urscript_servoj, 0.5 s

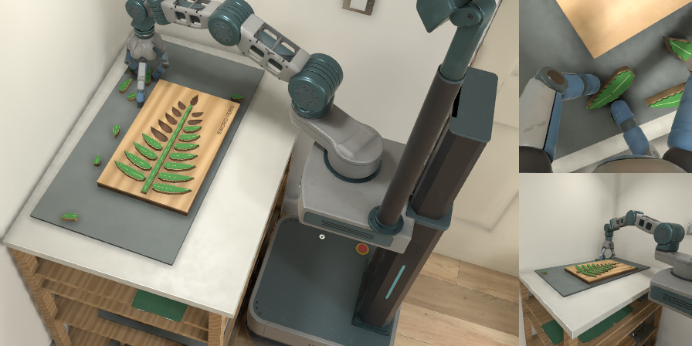R joints 27 -16 65 47 -1 68 -23, 729 -181 29, 0 0 -100, 98 22 0, 25, tips 0 -22 157, 124 0 138, 0 22 157, -124 0 139. Torso joints 595. Base. Camera 91 1109 1491, 11 -58 -81, -95 -29 8
servoj([0.4784, -0.2773, 1.1338, 0.8226, -0.0094, 1.1848, -0.4097])
rq_move(215)
set_thumb([0.000, -0.022, 0.157])
set_index([0.124, 0.000, 0.138])
set_middle([0.000, 0.022, 0.157])
set_ring([-0.124, 0.000, 0.139])
set_torso([0.595])
set_base([0.000, 0.000, 0.0000])

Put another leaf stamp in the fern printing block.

rq_move(237)
set_thumb([0.000, -0.013, 0.157])
set_middle([0.000, 0.016, 0.157])
set_ring([-0.124, 0.000, 0.138])
